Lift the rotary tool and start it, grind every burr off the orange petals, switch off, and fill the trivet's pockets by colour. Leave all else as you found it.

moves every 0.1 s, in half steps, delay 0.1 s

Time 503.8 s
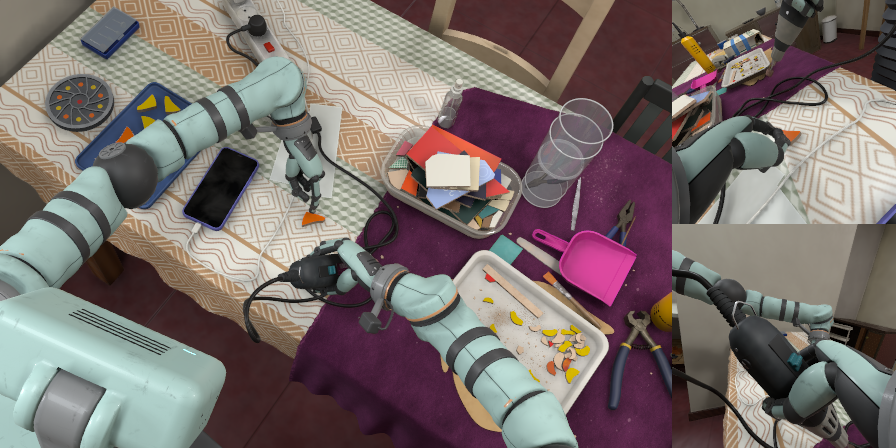C564 R516755348432573499473476593022t513517603i517554606m502549604e577699265 L506783398471593476414486549000t527434579i518417605m504467553e444734376

R535472452495490497500e505472469 L506490485514444498500i506492498
R524484469496492498500 L507494484514444498500i504493498
R511490485 L508494485514444498500
L507496486514444498500i501498499
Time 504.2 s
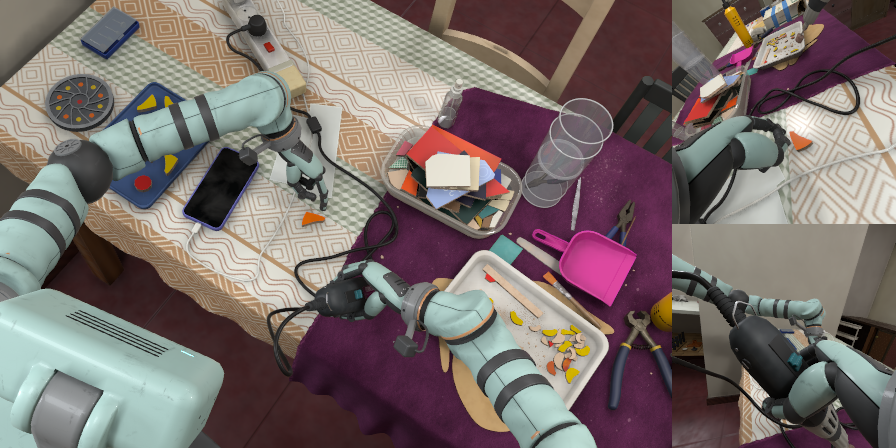C564 R524750337434574491465480591022t513517603i517554606m502549604e579693256 L508781395482596477402482505000t527434579i524409603m504467553e425738379

L507494486516444497500
L507494486514442498500
L508494485514442498500e496506498
L510494484516444500500e507510496
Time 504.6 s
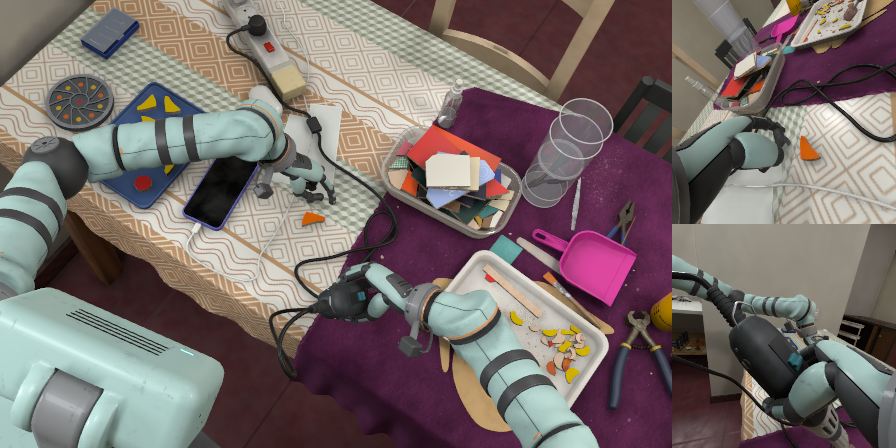C564 R525750337434574491465480591022t513517603i517554606m502549604e579693256 L510780393491598481407485466000t527434579i524408602m504467553e420738380

L510494484516444500500
L508492485514444498500
L508492485514442498500
L508494485516444500500
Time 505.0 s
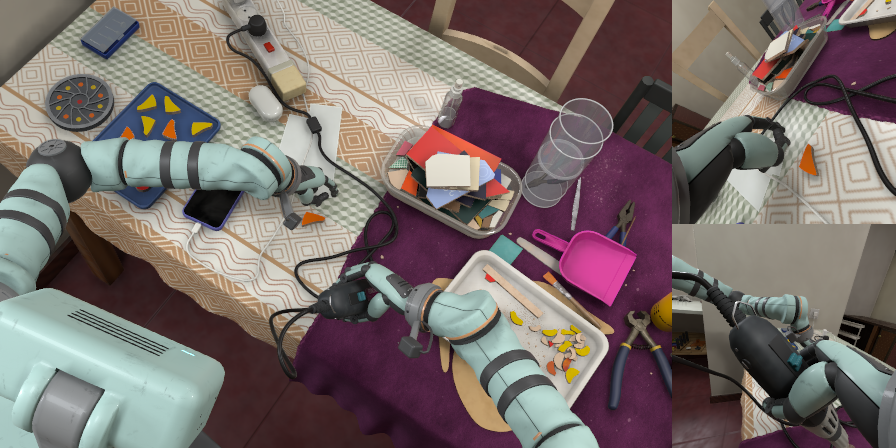C564 R525750337434574490465480591022t513517603i517554606m502549604e579693256 L513779390498600492434492425000t527434579i524408602m504467553e424740379

L507494486513454500500
L505494490510466499500
L502496493506482500500
hold
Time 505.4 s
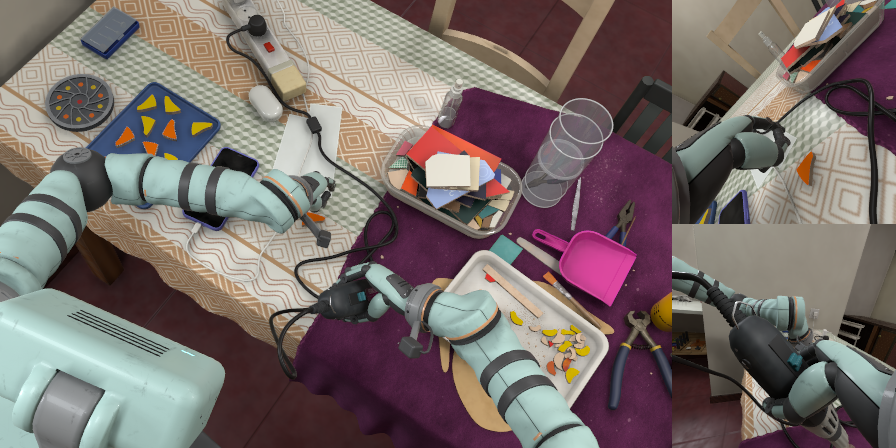C564 R525750337434574490465480591022t513517603i517554606m502549604e579693256 L515779388500600500460500408000t527434579i524408602m504467553e431741377

L497498500500500500500
L497498500
hold
hold
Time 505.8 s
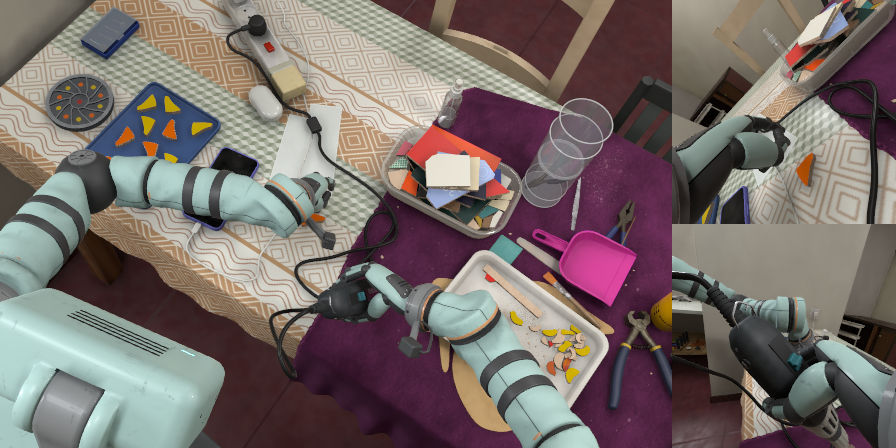C564 R525750337434574490465480591022t513517603i517554606m502549604e579693256 L514779388500600500460500408000t527434579i524408602m504467553e431741377

R499494496 L499498498
L499500498
hold
L499498498
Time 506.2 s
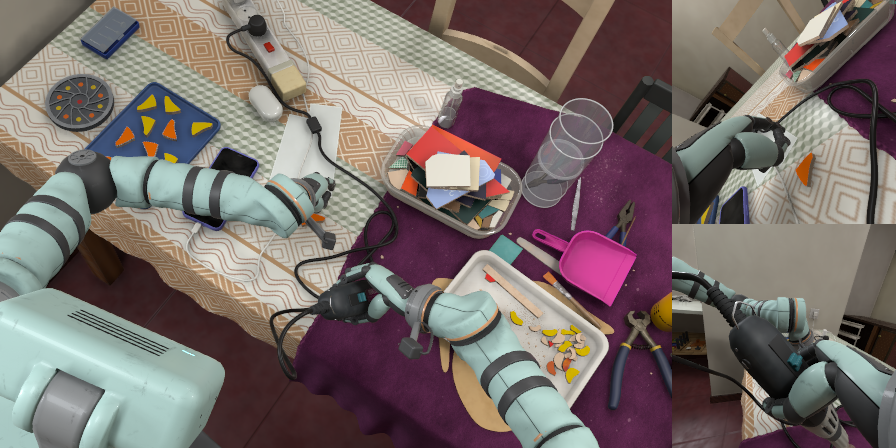C564 R525750336434574491465480591022t513517603i517554606m502549604e579693256 L515779388500600500460500408000t527434579i524408602m504467553e431741377

hold
hold
L504496505500492500500
L513496512500484500500
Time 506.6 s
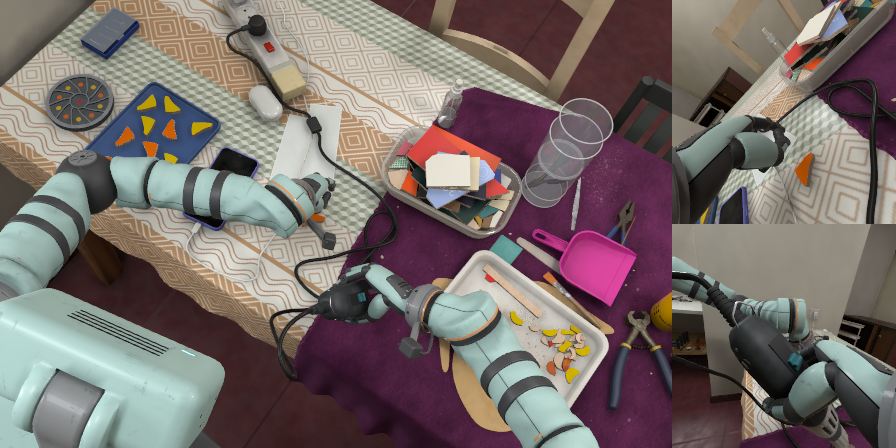C564 R525750337434574491465480591022t513517603i517554606m502549604e579693256 L515779388500600500460500408000t527434579i524408602m504467553e431742377

L524496522500472500500
R499496498 L530496529502464499500
L526496525502470499500
L517496517502480499500
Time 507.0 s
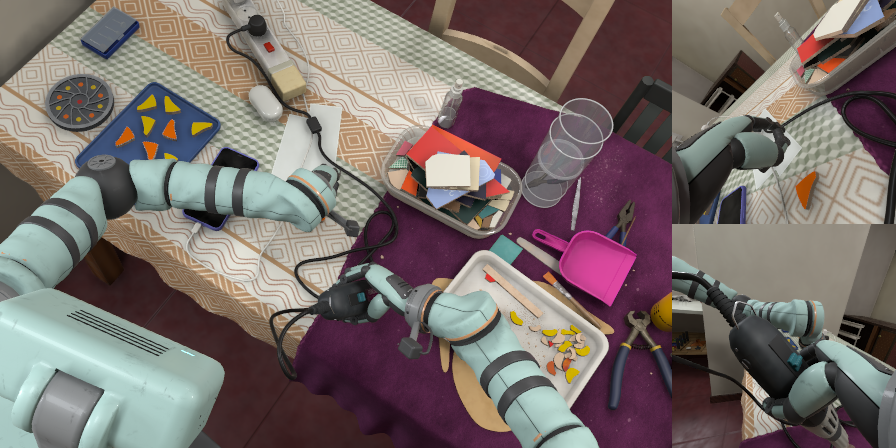C564 R525750337434574490465480591022t513517603i517554606m502549604e579693256 L520780393500600500479500402000t527434579i524408602m504467553e440741374

L506496508502490499500
hold
hold
L497496497500500500500
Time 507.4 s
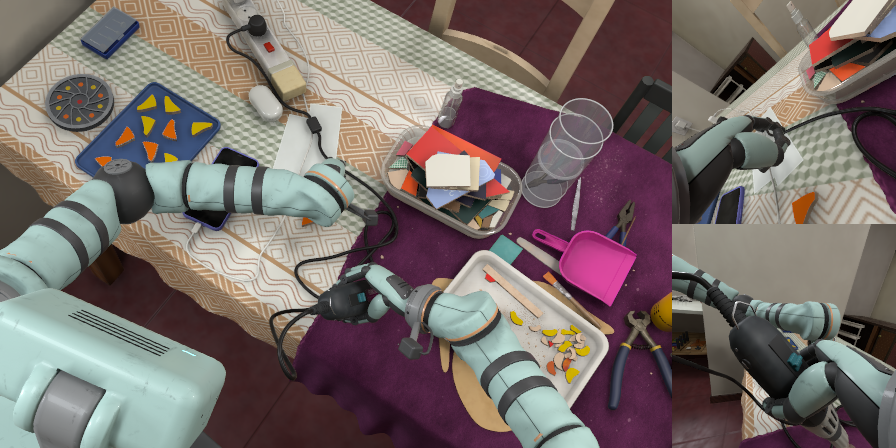C564 R525750336434574491465480591022t513517603i517554606m502549604e579693256 L522779395500600500488500401000t527434579i524408602m504467553e444741373

hold
hold
hold
hold
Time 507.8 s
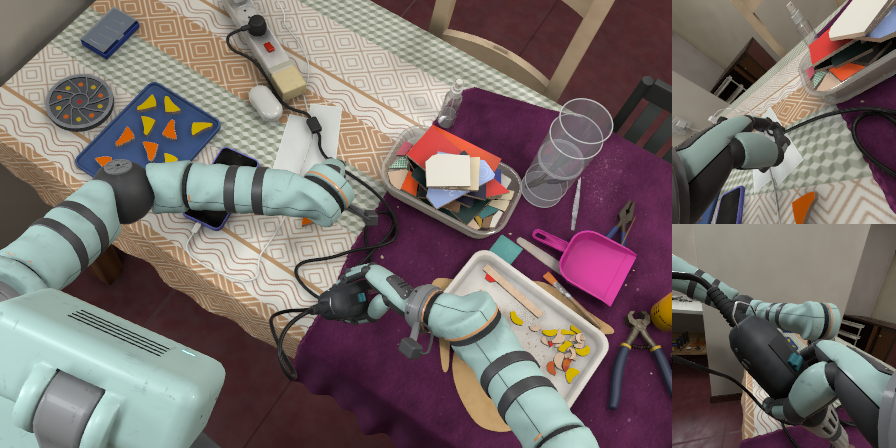C564 R525750336434574491465480591022t513517603i517554606m502549604e579693256 L522779395500600500488500401000t527434579i524408602m504467553e444741373

hold
hold
hold
hold
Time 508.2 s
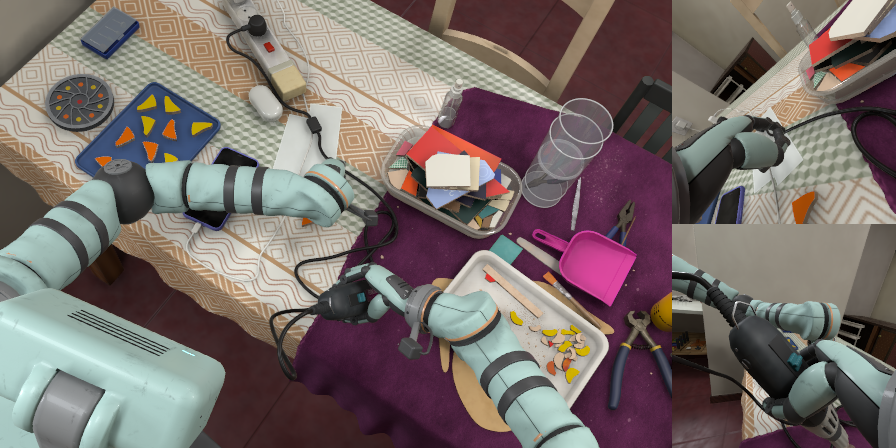C564 R525750336434574490465480591022t513517603i517554606m502549604e579693256 L522779395500600500488500401000t527434579i524408602m504467553e444741373

hold
hold
hold
hold
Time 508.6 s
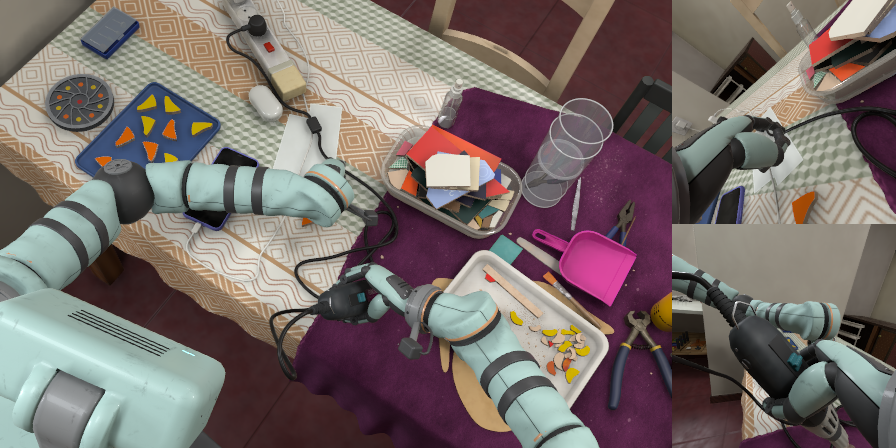C564 R525750336434574490465480591022t513517603i517554606m502549604e579693256 L522779395500600500488500401000t527434579i524408602m504467553e444741373

hold
hold
hold
hold
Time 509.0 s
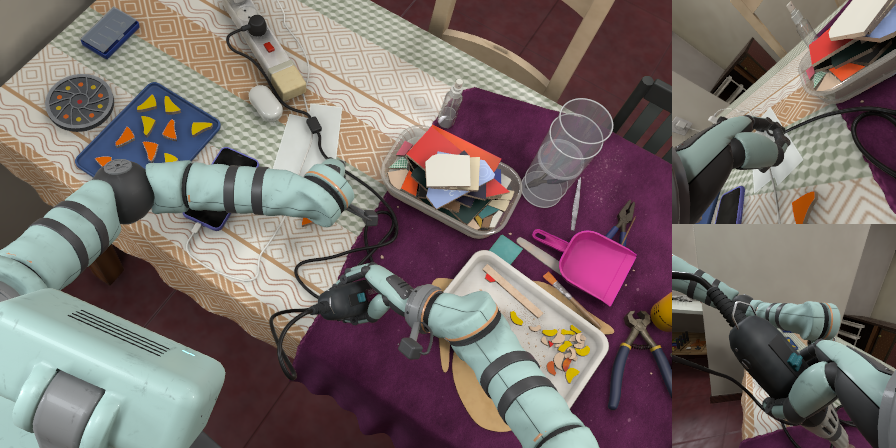C564 R525750336434574491465480591022t513517603i517554606m502549604e579693256 L522779395500600500488500401000t527434579i524408602m504467553e444741373

hold
hold
hold
hold
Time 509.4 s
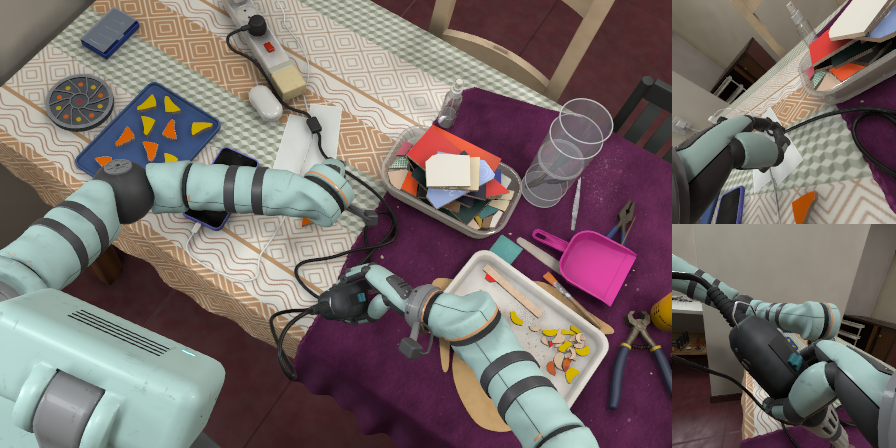C564 R525750336434574490465480591022t513517603i517554606m502549604e579693256 L522779395500600500488500401000t527434579i524408602m504467553e444741373

hold
hold
Lt500503504i499500500
Lt499518517i496501501m500499502
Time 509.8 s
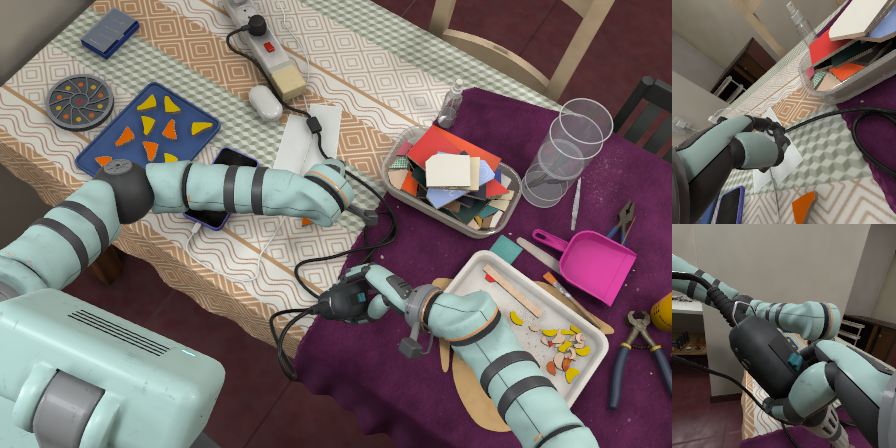C564 R525750336434574490465480591022t513517603i517554606m502549604e579693256 L522779395500600500488500401000t527434579i524408602m504467553e444741373

Lt494541526i492502502m501498505
Lt490560522i492503502m501499506
Lt488556509i493503501m501498507
Lt490540499
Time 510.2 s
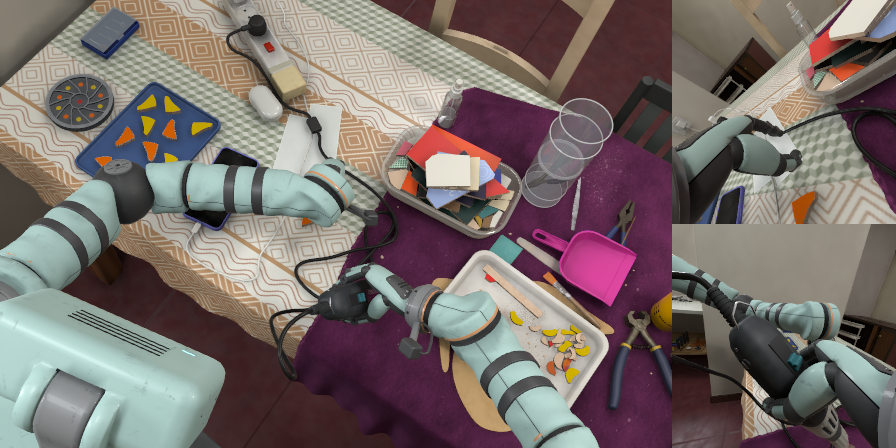C564 R525750336434574490465480591022t513517603i517554606m502549604e579693256 L522779395500600500488500401031t521481607i516409604m505465559e444741373

Lt495521496
Lt497510497
Lt499499500i499504501
L487496490500496500500t499491501i499511502
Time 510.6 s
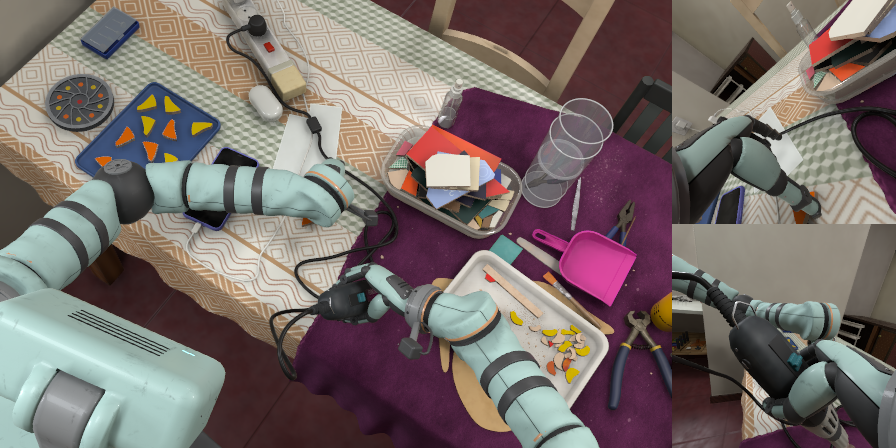C564 R525750336434574490465480591022t513517603i517554606m502549604e579693256 L522779395500600500488500401059t513509604i513411604m506464562e444741373

L471496478500490500500t500486501i500516501
L463496471500488500500t500488500i500513500
L463496469500488500500t500490500i500510500
L473496478500492500500t500489500i500511500
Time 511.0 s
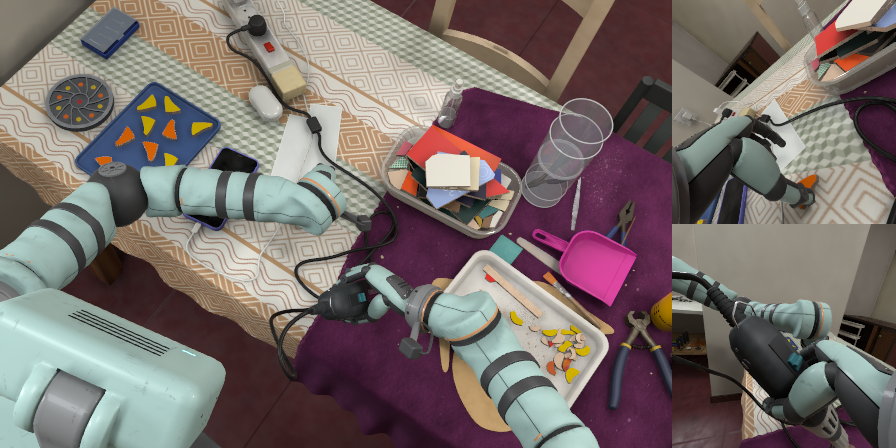C564 R525750336434574490465480591022t513517603i517554606m502549604e579693256 L517779391500600500495500400037t513495605i513428605m506464562e440744373

L488498489500496500500t500488500i500512500
L497496497t500490500i500511500
L499496498t500491500i500506500
Lt500497499i500506499
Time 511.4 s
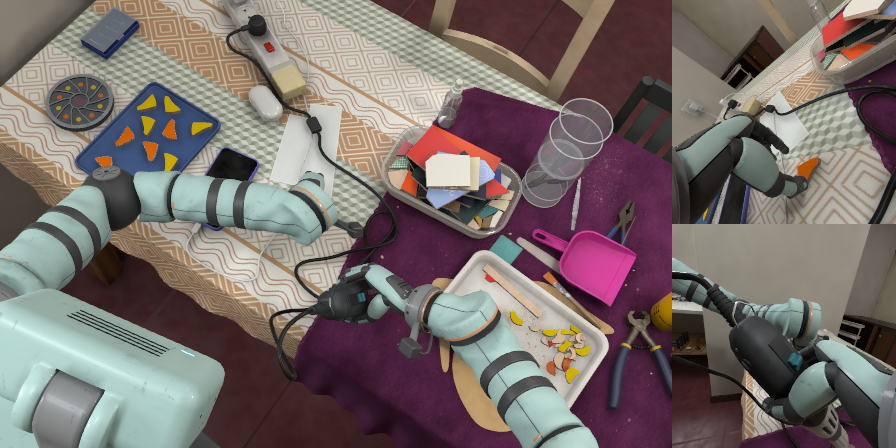C564 R525750336434574490465480591022t513517603i517554606m502549604e579693256 L514779389500600500498500400020t513484605i513440605m506464562e439745372

Lt500500499i500501500
Lt500497499i500504499
L497496497t501487497i502512497m500500498
Lt500501500i500499500m500500499
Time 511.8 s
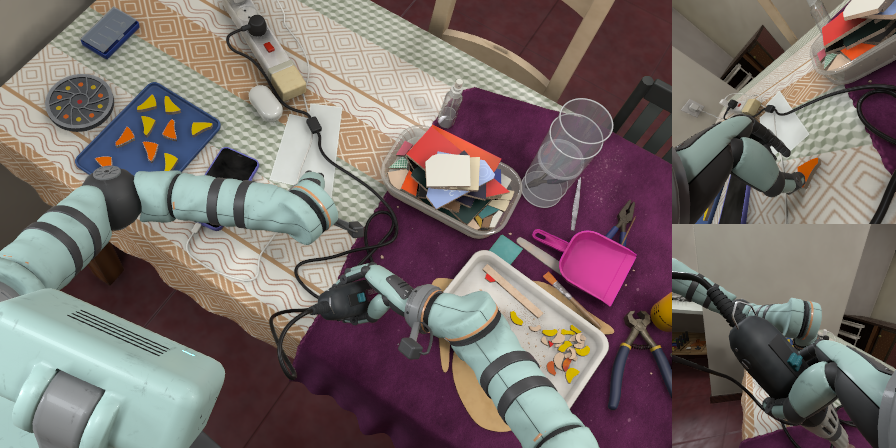C564 R525750336434574490465480591022t513517603i517554606m502549604e579693256 L514779389500600500498500400014t513480604i513444605m506464562e439745372

Lt500502501m500500501
hold
hold
L497506497
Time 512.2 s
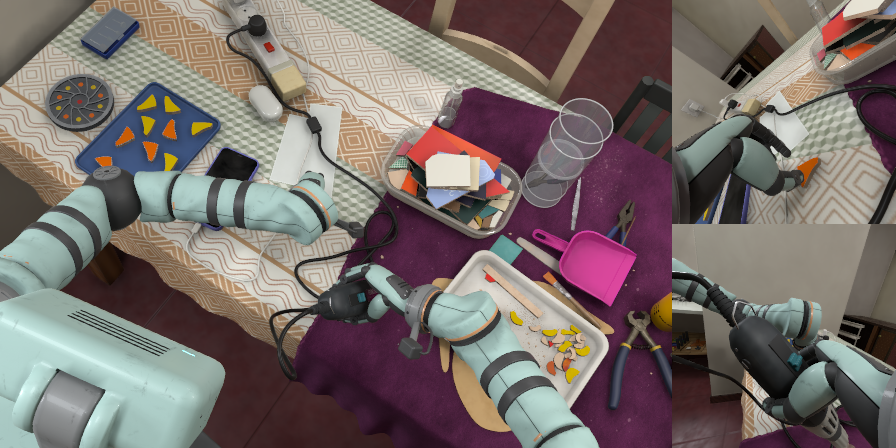C564 R525750336434574490465480591022t513517603i517554606m502549604e579693256 L514779389500600500498500400013t513479604i513443605m506464563e439745372

L497518497
L497526500498498501500
L497526500
L499518498
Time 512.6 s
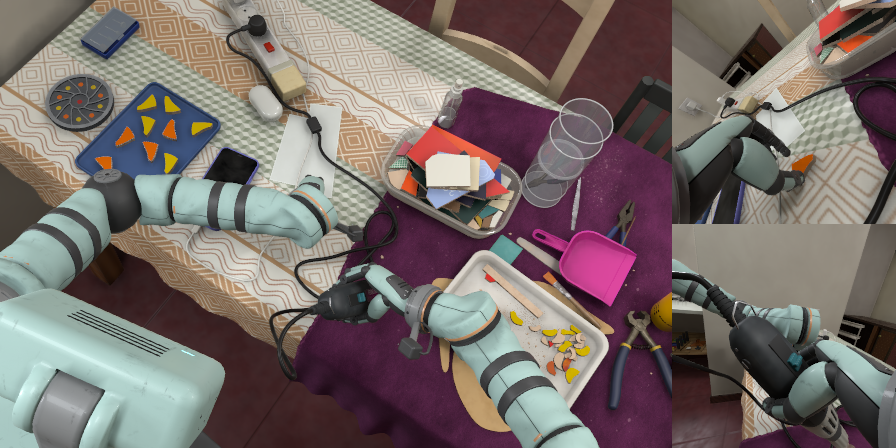C564 R525750336434574491465480591022t513517603i517554606m502549604e579693256 L514783389500600500498500400013t513479604i513443605m506464563e439746372

L497510497
hold
hold
L499496498
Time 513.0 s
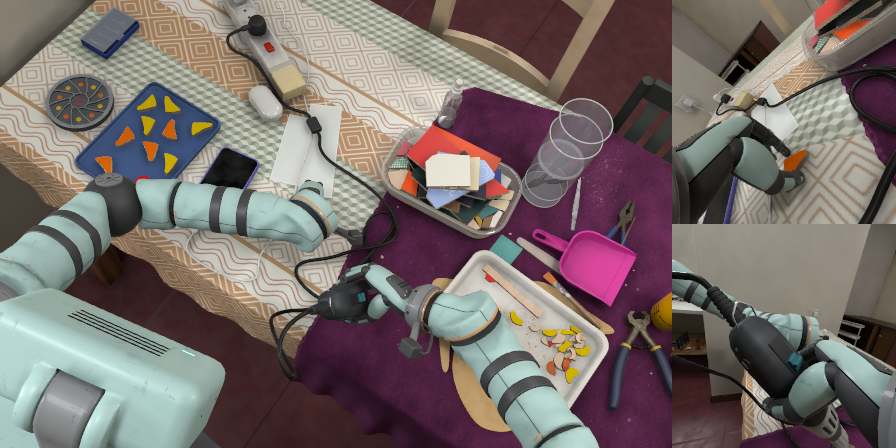C564 R525750336434574490465480591022t513517603i517554606m502549604e579693256 L514787389499600500499500400013t513479604i513443605m506464563e439748371

hold
Lt500496500i500502500
Lt500494500i500504500
hold
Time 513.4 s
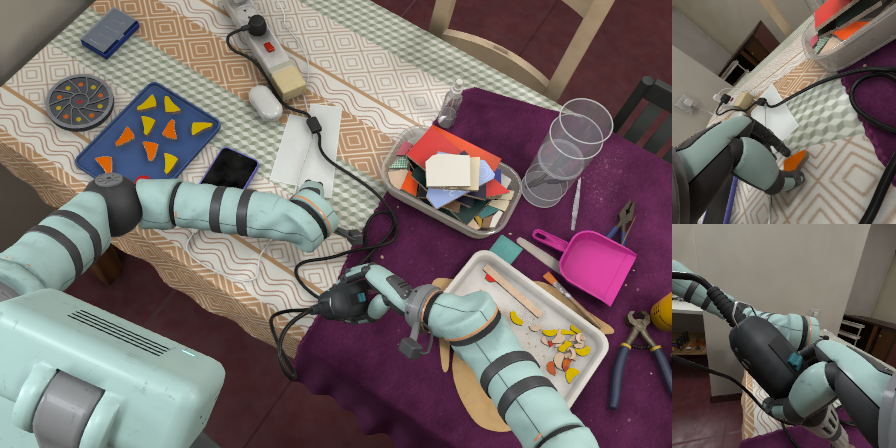C564 R525750337434574490465480591022t513517603i517554606m502549604e579693256 L514787389499600500499500400011t513477605i513444605m506464563e439748371

Lt500495500i500504500
Lt500499500i500501500
Lt500497499i500504499m500500498
Lm500500497
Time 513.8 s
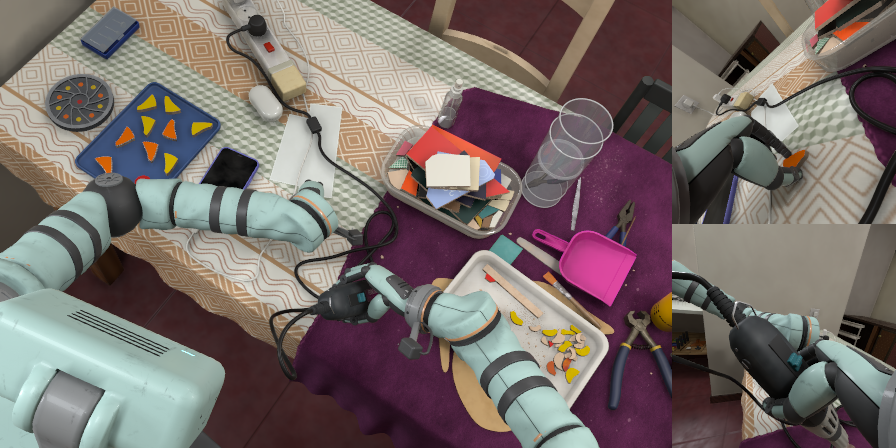C564 R525750336434574491465480591022t513517603i517554606m502549604e579693256 L514787389499600500499500400007t513474605i513446606m506464563e439748371

Lt500495499i501505499
Lm500500497
hold
Lm500500498
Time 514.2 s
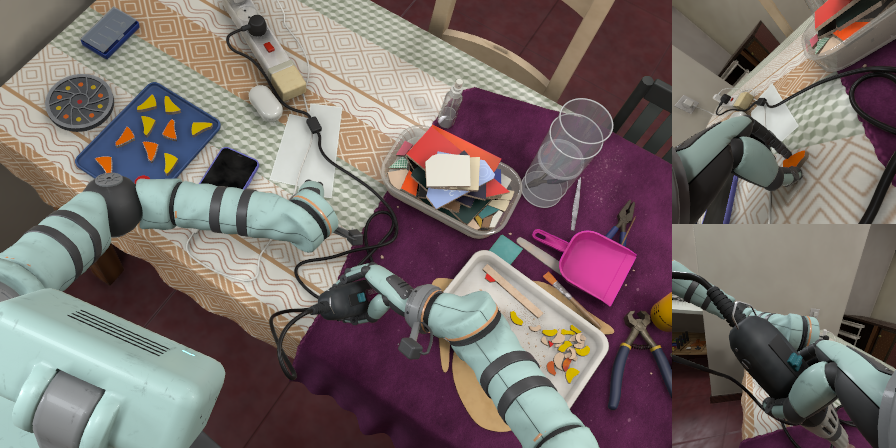C564 R525750337434574490465480591022t513517603i517554606m502549604e579693256 L514787389499600500499500400006t513474605i513447605m506464560e439748371

hold
hold
hold
L497488497
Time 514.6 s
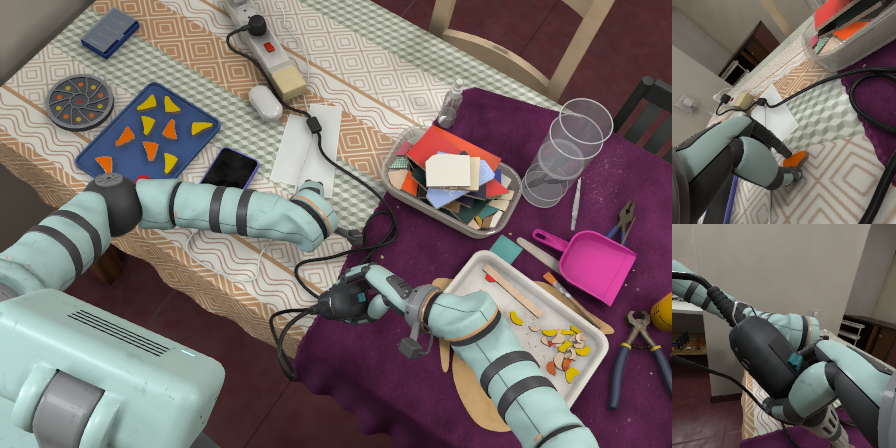C564 R525750336434574490465480591022t513517603i517554606m502549604e579693256 L514787389499600500499500400006t513474605i513447605m506464558e439748371

L497476497
L497462500e504482507
L497458500e505480509
L496472498
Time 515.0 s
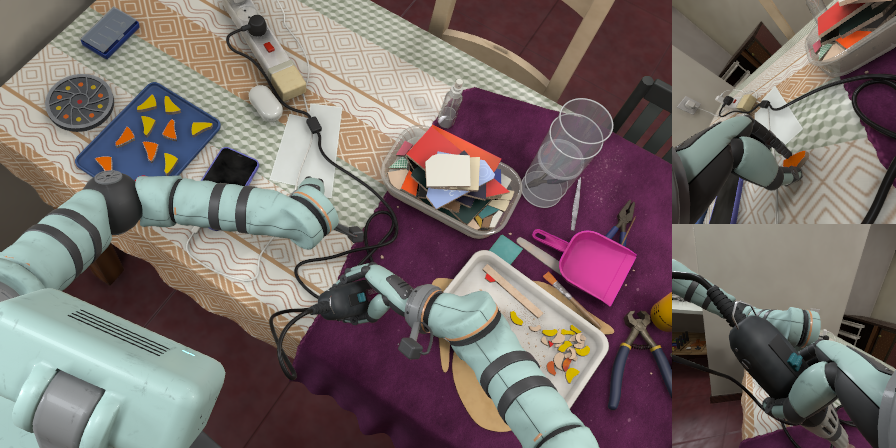C564 R525750337434574491465480591022t513517603i517554606m502549604e579693256 L514781389500600500499500400006t513474605i513447605m506464558e439745372

L497488497
hold
L499496498
hold
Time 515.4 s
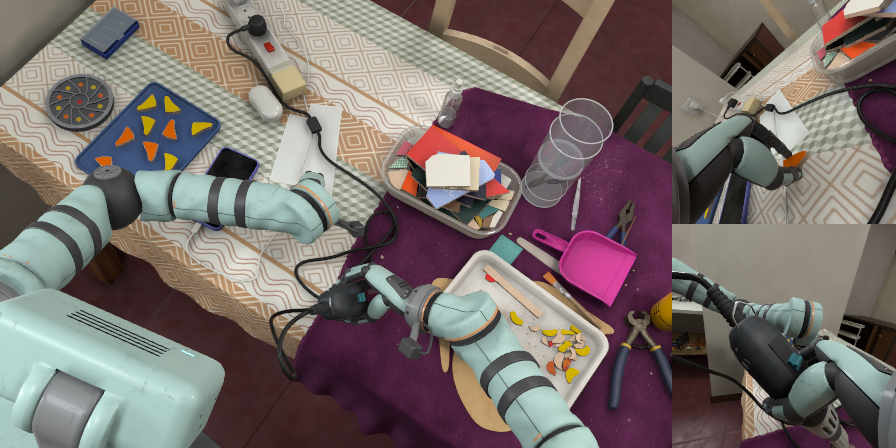C564 R525750337434574490465480591022t513517603i517554606m502549604e579693256 L514779389500600499499499400006t513474605i513447605m506464558e440745373

L484496503502506499500
L465496509502512499500
R496494498500500497500 L437496519500520500500
L410494529498530501500t501495499
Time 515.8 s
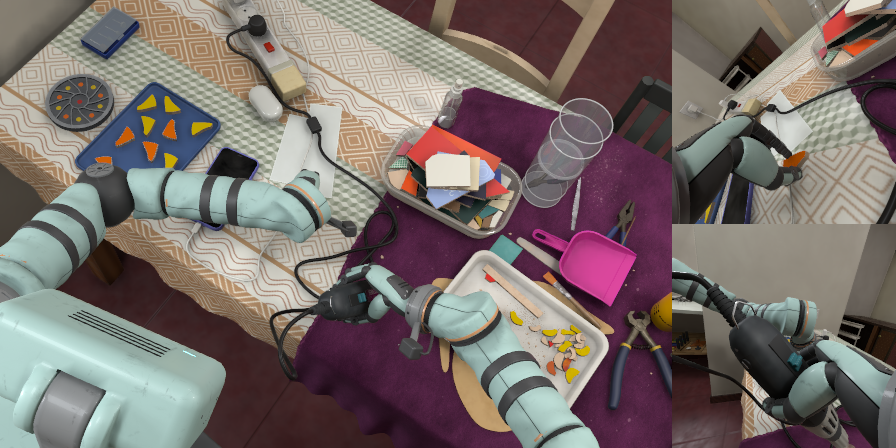C564 R525750336434574491465480591022t513517603i517554606m502549604e579692256 L510779390500600500492500400006t513474605i513447605m506464558e430745375

L392494534498536501500i500505499m500500499
R499494498 L391496535500538500500
L391496535500538500500
L391496535500538500500
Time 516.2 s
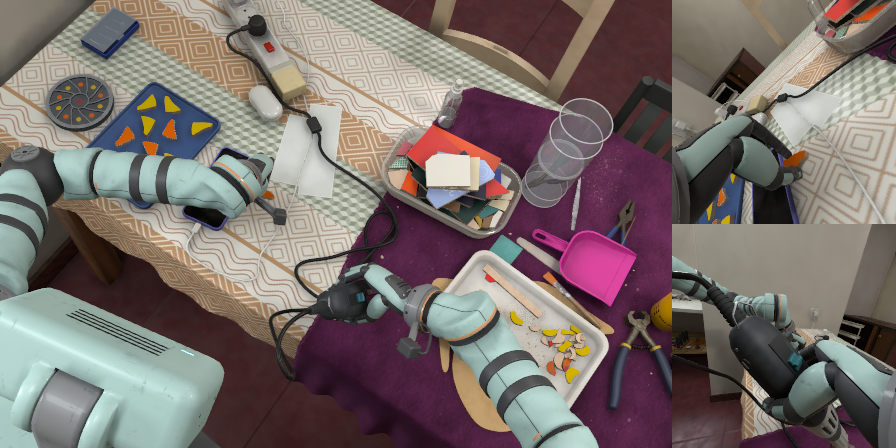C564 R524750337434575491465480591022t513517603i517554606m502549604e579692256 L490779397500600500469500405006t513474605i513447606m506464557e407741378

L392496534500538500500
L392494534498538501500
L392494534498538501500
L394496535499538498500
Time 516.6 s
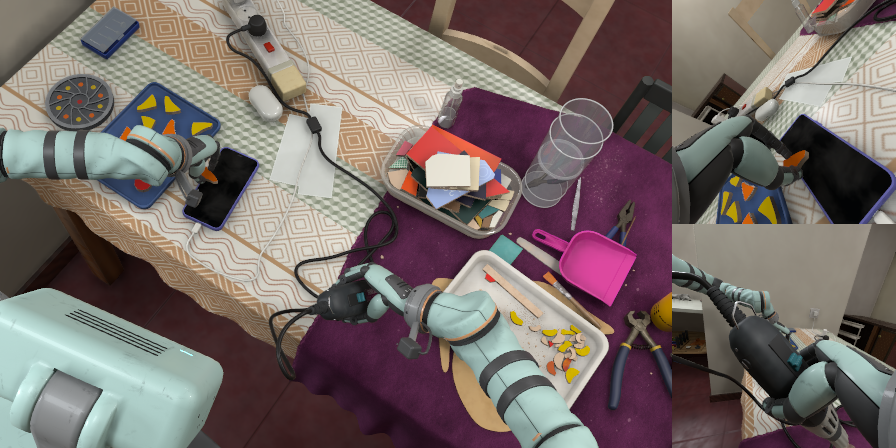C564 R525750337434575491465481591022t513517603i517554606m502549604e579692256 L466779405499600500443500418006t513474605i513447606m506464557e379727374

L395496534499538498500
L398496531500538500500
L420504526502530499500
L447516518502518499500
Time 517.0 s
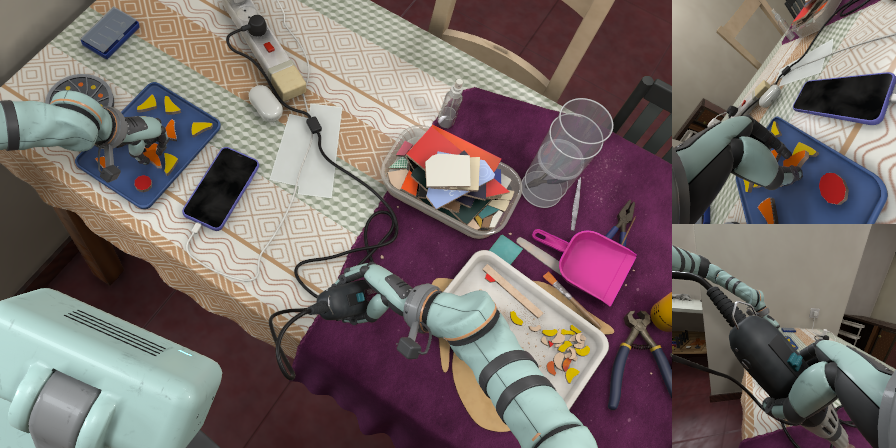C564 R524750337434575490465481591022t513517603i517554606m502549604e579692256 L441779414500600500420500440006t513474605i513447606m506464557e364704365

L472524508501510502500
L490526501
L499518498
L502508496
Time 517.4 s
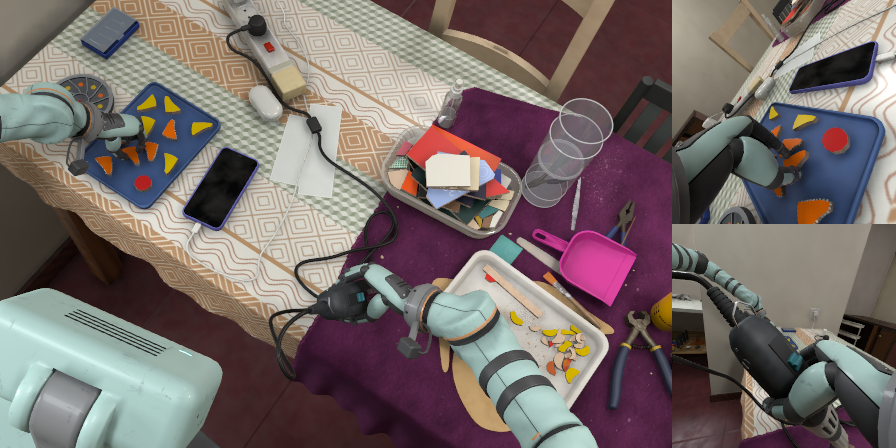C564 R525750337434575490465481591022t513517603i517554606m502549604e579692256 L435785416500600500417500445006t513474605i513447606m506464557e363707365

hold
hold
hold
hold
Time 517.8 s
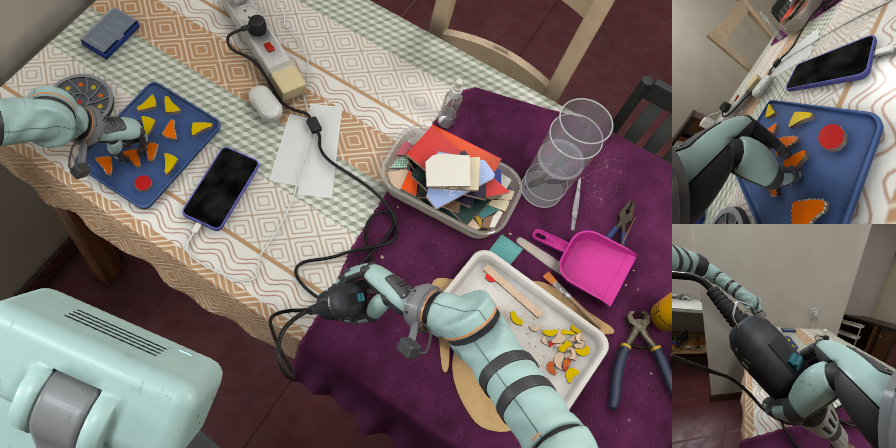C564 R524750337434575490465481591022t513517603i517554606m502549604e579692256 L436786416500600500417500445006t513474605i513447606m506464557e363708365

hold
L502496496
hold
hold
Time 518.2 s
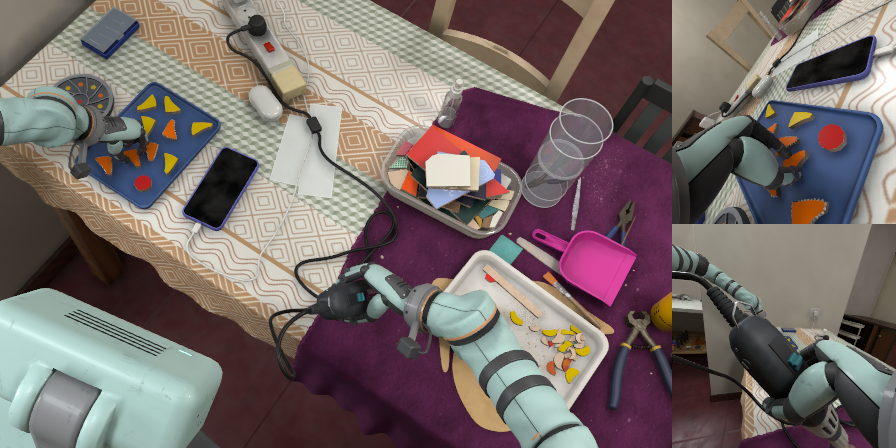C564 R524750337434575490465481591022t513517603i517554606m502549604e579692256 L436786416500600500417500445006t513474605i513447606m506464557e363708365

Lt500495499
Lt500498499i500502499
Lt500501500i500499500
Lt500501500
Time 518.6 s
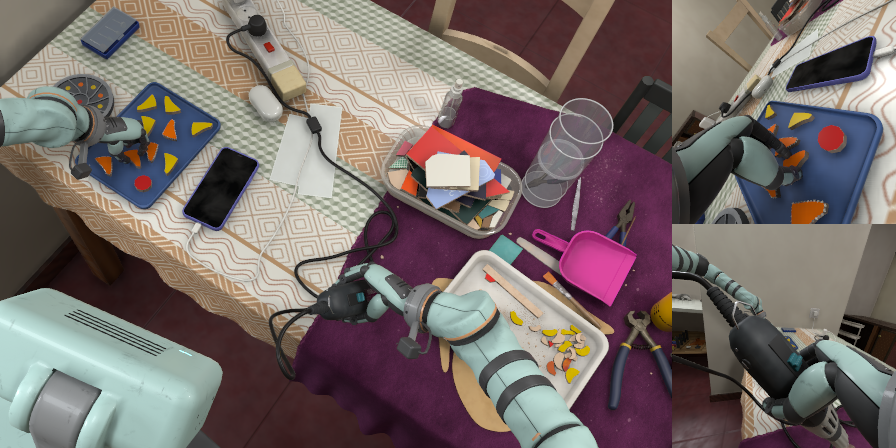C564 R524750337434575490465481591022t513517603i517554606m502549604e579692256 L436786416500600500417500445006t513474605i513447605m506464557e363708365

Lt500502500i500498500
Lt500502500i500498500
Lt500504500i500496500
Lt500504500i500497500m500500502
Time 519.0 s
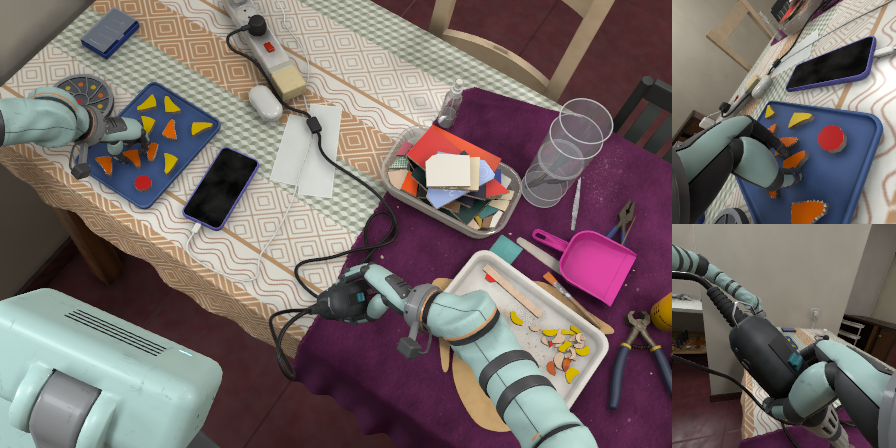C564 R524750337434575490465481591022t513517603i517554606m502549604e579692256 L436786416500600500417500445009t513476605i513445605m506464557e363708365

Lm500499503
Lt500501500m499500504
hold
Li500501500m500500502
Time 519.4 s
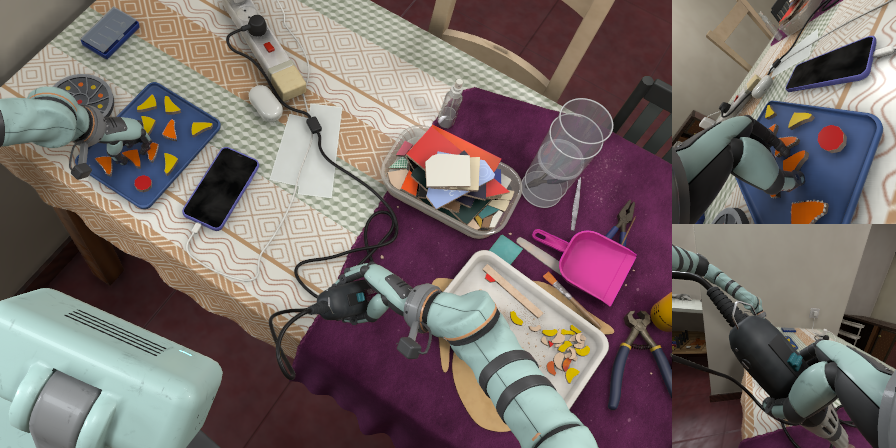C564 R524750337434575490465481591022t513517603i517554606m502549604e579692256 L436786416500600500417500445015t513480605i513442605m506463560e363708365

Lm500500502
hold
hold
L500484497
